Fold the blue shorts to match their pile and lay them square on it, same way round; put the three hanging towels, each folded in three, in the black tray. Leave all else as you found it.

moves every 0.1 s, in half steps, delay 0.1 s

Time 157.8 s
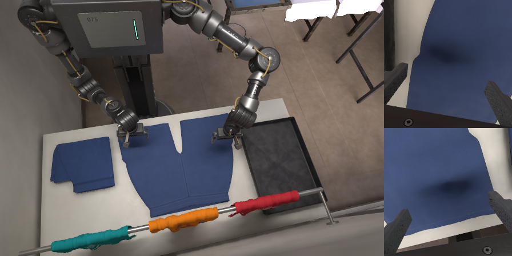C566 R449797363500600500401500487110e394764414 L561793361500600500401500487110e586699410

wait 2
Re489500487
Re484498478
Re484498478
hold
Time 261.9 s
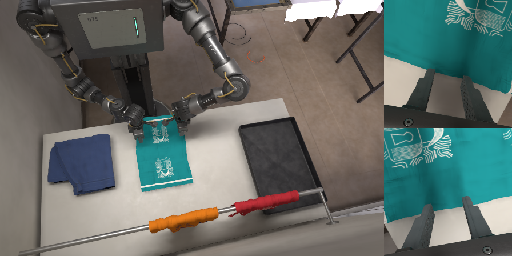C566 R454810370502599489520489403041e386765414 L507810380502599490480510597038e559707385

R499518502504500501497 L499518502503502500500e491504495
R499526504506500502500 L497526503504500501500
R499528504507500501500 L495530503506500502500
R499532504507500501500 L493532505509500502500
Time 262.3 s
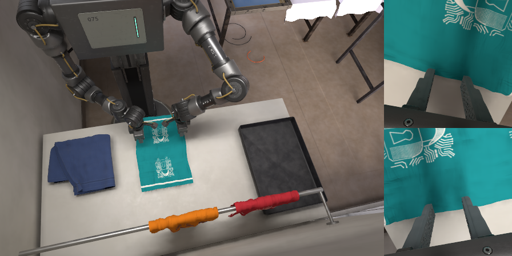C566 R454813370501600492520492402038e387764415 L506813381502600491481509598038e557708385

R499534504507500501500 L495534503507500501500
R497534503507500501500 L495532503507500501500
R497530503 L495530503506500502500
R499522502504500501500 L496524502504500501500
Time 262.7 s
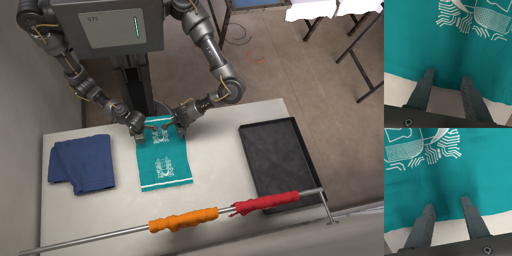C566 R454820371501600498520497402038e390764416 L505820381501600497481503598038e555713385

R500516503 L497516503
R500508503 L499508502502500501500
hold
R499504502500500500494 L500504500500500500494
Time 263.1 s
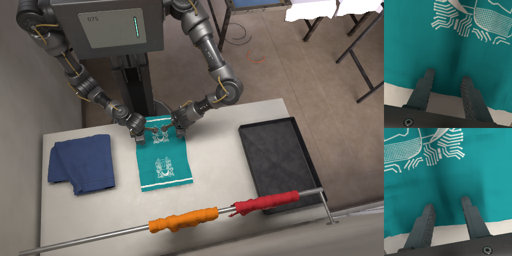C566 R454824372500600499520499402038e391764416 L505824382500600500481500598038e553715386

hold
hold
hold
R498504499500500500495 L503504500500500500494
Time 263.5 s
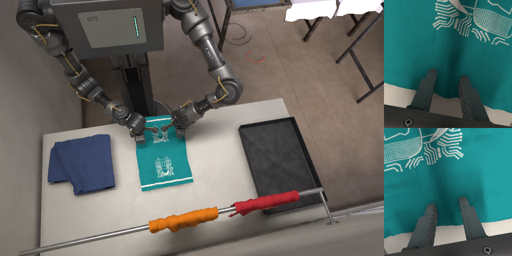C566 R454824372500600500520500402032e391764417 L504824382500600500481500598032e553715385

hold
hold
hold
R498504499500500500494 L500504500500500500495
hold
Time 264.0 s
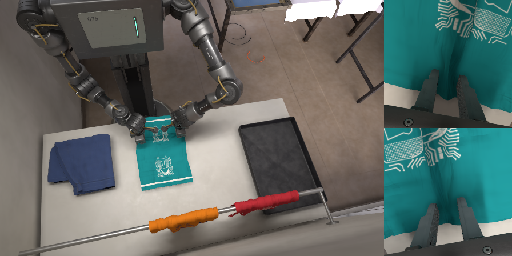C566 R454824372500600500520500402028e391764417 L504824382500600500481500598027e553715385

hold
hold
R498504499500500500494 L500504500500500500494
hold
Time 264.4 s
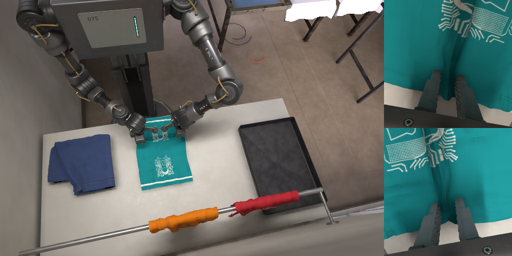C566 R454824372500600500520500402016e391764417 L504824382500600500481500598016e553715385

hold
hold
R500504500500500500495 L503502500500498500495
hold
hold
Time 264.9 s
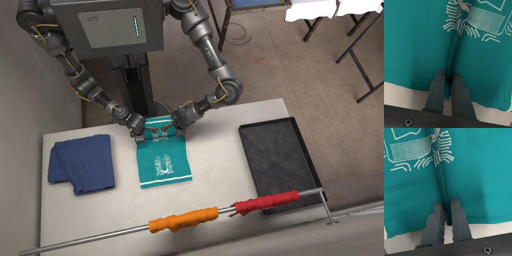C566 R454824372500600500520500402011e391764417 L505824382500600500480500598011e553715385

hold
R498504499500500500497 L500504500500500500497
R498504499500500500497 L500502500500500500504
R498504499500500500497
hold
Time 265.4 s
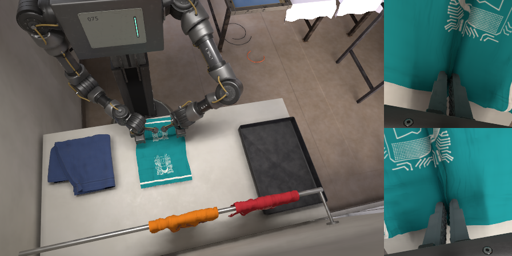C566 R454824372500600500520500402007e391764417 L504824382500600500480500598005e553715385

L500502500500500500495
hold
hold
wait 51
R500494497497500500500 L503494497497500500500
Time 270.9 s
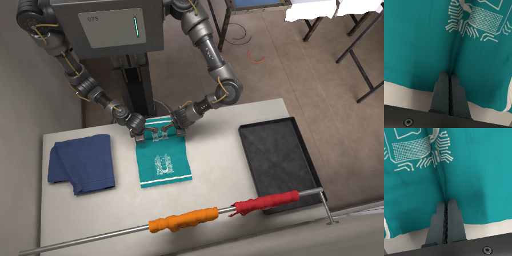C566 R454824372500600500520500402003e391764417 L504824382501600500480500598002e553715385

R501484496496500499500 L502482494494500500500
R501472493494500498500 L502472494493500499500
R500466494491500498500 L501466496491500498500
R501462493490500499500 L501462493490500497500e508476491
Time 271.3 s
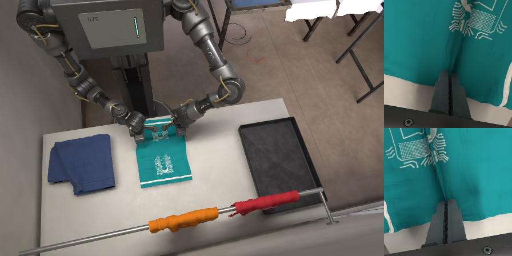C566 R454819371501600496520496402003e389764416 L505820381501600496480504598002e555713385

R502458491490500499500 L502458488488500498500e506472490
R502458488490500497500 L502458488488500498500
R502460486488500498500 L503458487488500498500
R501460483488500498500 L503460484488500498500
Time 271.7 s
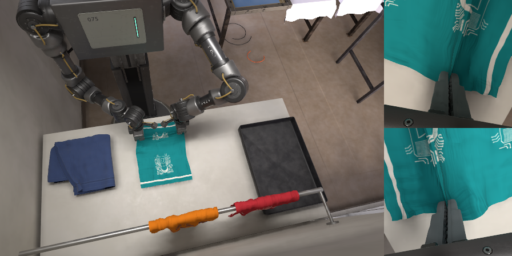C566 R455811369503599488520488403003e386764414 L505811379502599488480512597002e557708384

R498460480487500497500 L500460479487500497500
R498460475487500497500 L496460473487500497500
R497458466486500498500e484494460 L496458468485500496500
R495458459484500497500 L495458462485500496500
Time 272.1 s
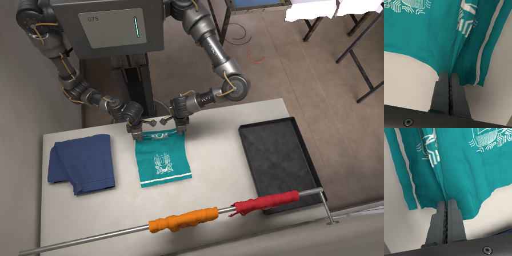C566 R455802364504598479519478404003e383764409 L505802374504598479481522596002e557703382

R495456456484500497500 L495456456484500497500
R493456455484500497500 L493456452483500496500
R493456452483500496500 L493456452483500496500e479468475
R493456449483500496500 L495456451483500496500e478468476
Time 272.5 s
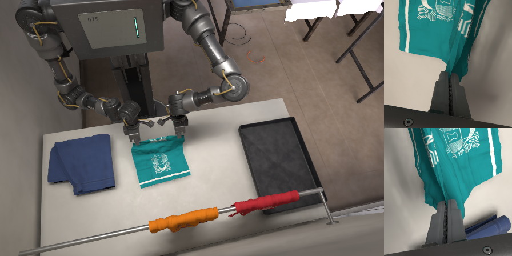C566 R453793354507594468519467408003e380762400 L504793365506594467481533592002e554698378

R491454448483500496500 L493456449483500496500e480470478
R492454451483500496500 L493454449483500496500e477468478
R493454452481500497500 L493454452483500496500
R494456458483500499500 L494456458483500496500
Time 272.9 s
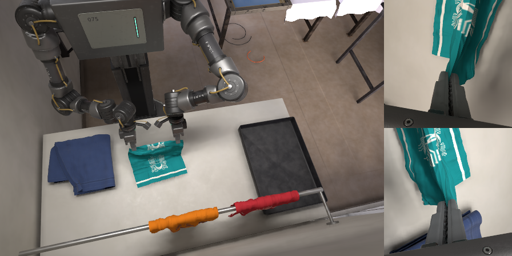C566 R452783344509589456518455413003e377759392 L503783354509589456482545588002e550691373

R494454461484500497500 L494454461483500496500
R494454464484500497500 L494454464483500496500
R494452464483500496500 L494452464483500496500e464456475
R493448462483500496500 L494448464483500496500e454440471
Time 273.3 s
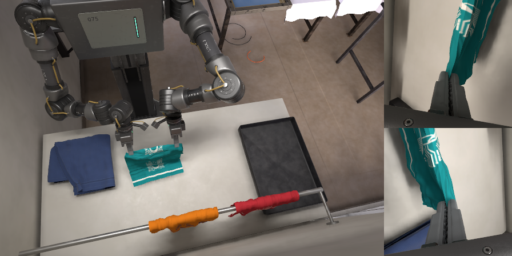C566 R451773336511583445517444419003e374755383 L501773346511583445484556581002e545685369

R494444464483500496500 L493444462481500497500e447430473
R493444465480500496500 L491444464480500496500e438434474
R493444465480500496500 L493444465480500496500e431434476
R493442465481500497500 L494442466481500494500e435436484
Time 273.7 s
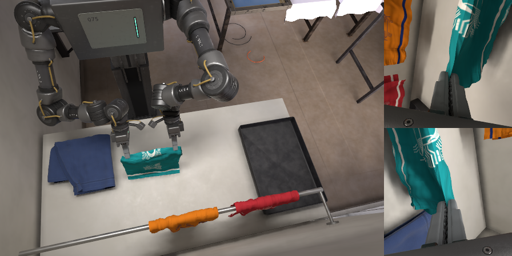C566 R449762328513574434515433427003e370749373 L500762338513574434485567573002e535671364

R494446466483500496500 L494446466483500496500e432438487
R495446469483500496500 L495446469483500496500e431438492
R495454472484500497500 L495452472483500496500e429444495
R495458475486500498500 L495458475484498497500e434454497
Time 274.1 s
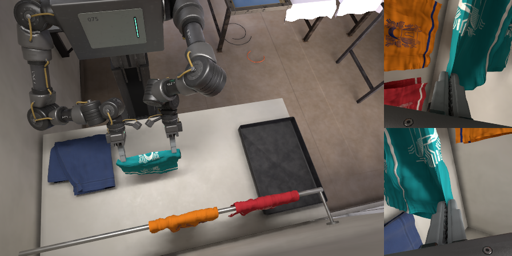C566 R448751321515565425513424436003e367741364 L499751331515565425488576564002e521658361

R495462478487500497500 L495462478487498497500e453466500
R497470485490500497500 L499472483490500497500e470478501
R499480489493500499500 L499480489491500498500
R500488494 L500488494
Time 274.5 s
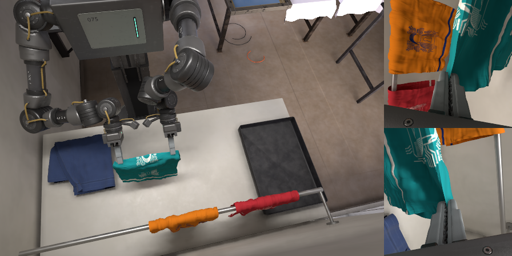C566 R447744317517558420511419443003e365736359 L498743327516558420489581557002e511650361

hold
hold
R500500500
hold
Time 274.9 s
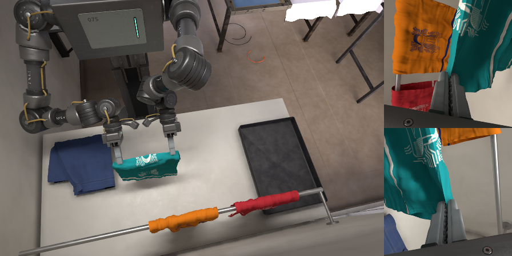C566 R447742316516557420512418444003e365735358 L498742327516557419489582556002e509650361

hold
B499500502
B492500511
B481500526
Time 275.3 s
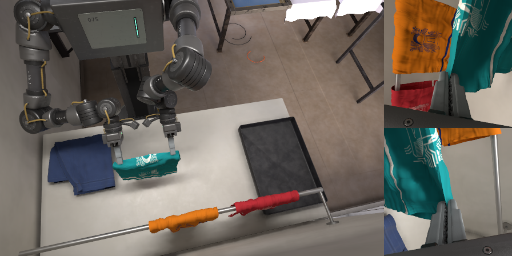C566 R448743316517558420512418444003e365735358 L498743327517557420489582556002e509650361

R502496507 L503496505 B469499543
L505494513 B460498556
R506494514 B454497564
R503496509 L503496509 B452497565
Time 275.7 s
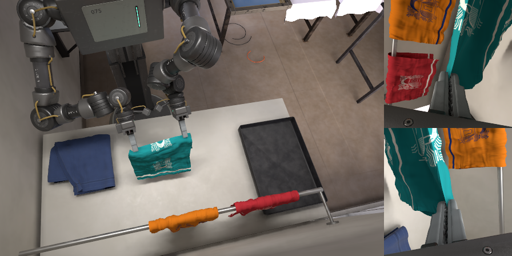C566 R464743333528558423519418446003e374735362 L512743350528557423481582554002e517650382

L498498501 B455498560
B463498550
L494502492 B472499539
R499504491 B484499523
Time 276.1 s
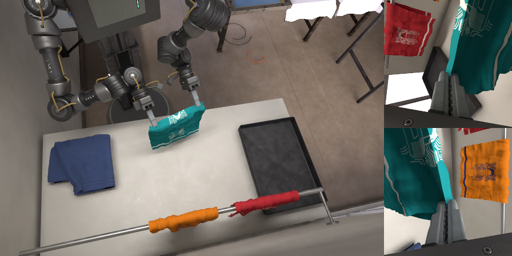C566 R480742359541557429528418450003e387735370 L524742384541557428472582549002e524650416

L502504492 B495500508
R499504491 L501504490 B500500507
R499504491 B501500514
B501500524
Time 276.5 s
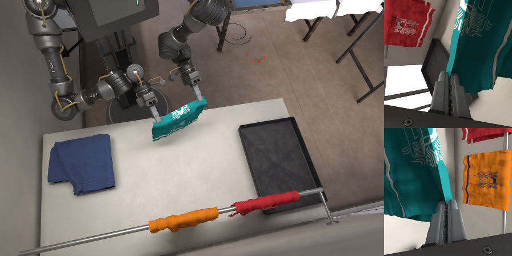C566 R483743361543557430530418451003e390735372 L527743389543557430470582549002e525650425

L502498508 B500500533
B499500540
R504498504 B500500547
R503500501 B500500553
